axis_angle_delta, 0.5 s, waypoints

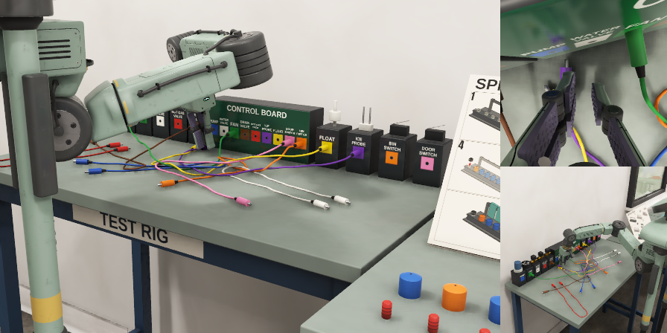R 756 187 30, 25 -3 -97, -12 -99 0, 17. Base. Camera -339 -953 394, 72 65 -26, 67 -74 1

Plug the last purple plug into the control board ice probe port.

position: 0.1 0.4 -1.0; rotation: 0.50 0.87 0.02 7.2
base: -0.1 0.0 0.0
